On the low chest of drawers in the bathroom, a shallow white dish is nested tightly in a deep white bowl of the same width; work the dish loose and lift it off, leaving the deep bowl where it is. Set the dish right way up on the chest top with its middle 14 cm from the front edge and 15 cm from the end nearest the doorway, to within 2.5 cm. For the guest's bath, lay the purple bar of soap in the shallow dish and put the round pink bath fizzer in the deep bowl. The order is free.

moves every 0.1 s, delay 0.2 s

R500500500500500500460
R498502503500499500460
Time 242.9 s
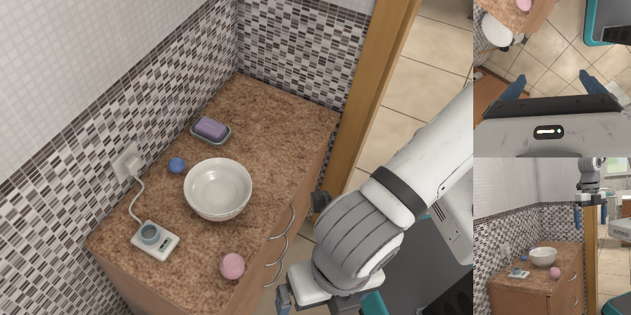C553 R530652298500600500597501524110e599557349

R496505507501496499460
R491510514502492498460
R485515521504489497460
R481520527505486496460
R479522531505483496460
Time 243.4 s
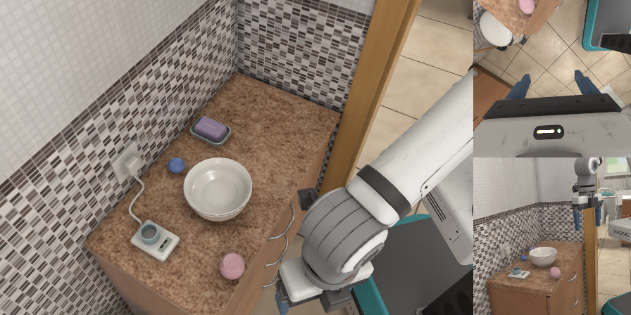C553 R527655302501600502595498532086e597558350

R479523532505482496460
R478522532505483496460
R478523531505483496467
R478523531505483496500
R478523532505483496500
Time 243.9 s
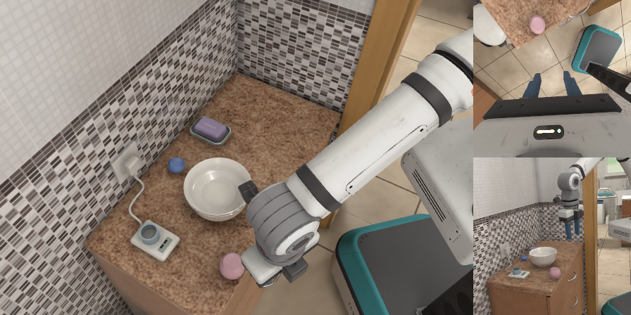C553 R516667319507599513580487559041e586567351

R478522532505483496500
R478523532506483496500
R478523532506483496500
R477523531505483496500
R477522532505483496500
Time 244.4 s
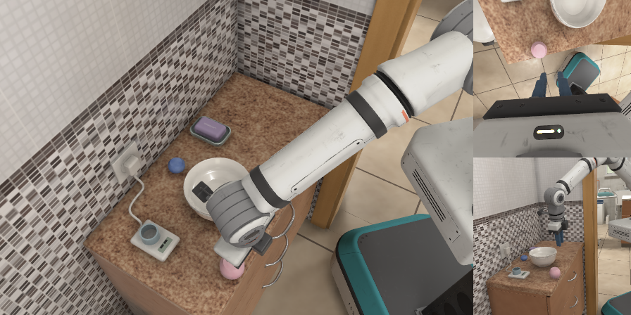C553 R504680336509596525556474579022e575578354

R478522532505483496500
R477522531505482496500
R478522530505483496500
R479520528505485497500
R483516523504488498500
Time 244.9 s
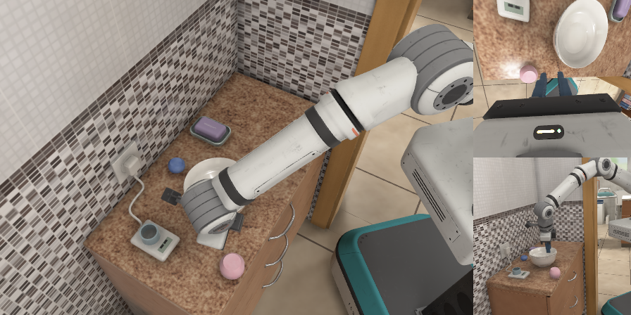C553 R491692353507593536525463589022e566591358

R489511516503491498500
R494506508502495499500
hold
hold
hold
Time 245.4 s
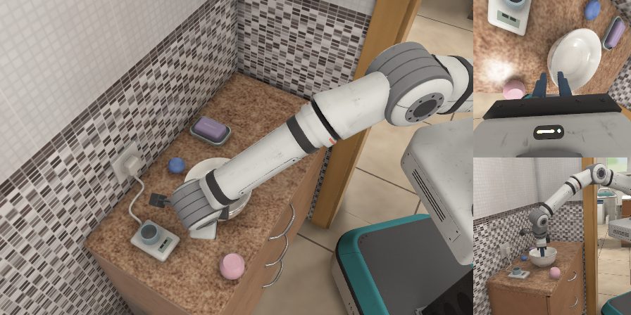C553 R485698362504591542509457590022e561601361

hold
R501506503
R501512507
R501515508
R501512506
R501507503
hold
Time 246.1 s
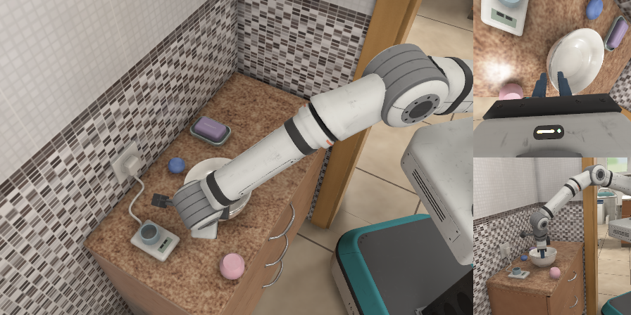C553 R485703364504591542509457590022e560602362

hold
R500500500500500500486
hold
hold
hold
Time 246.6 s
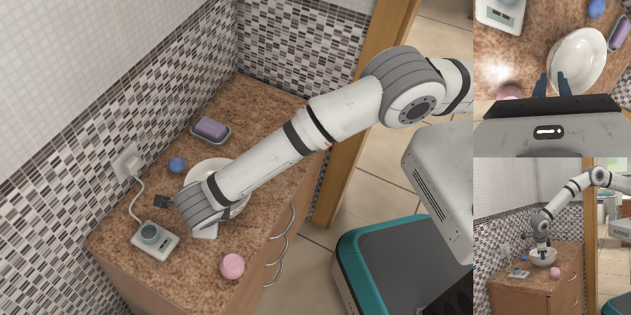C553 R485704365504590542509457590020e560603362

hold
R500502501
R500503501
R500503501
hold
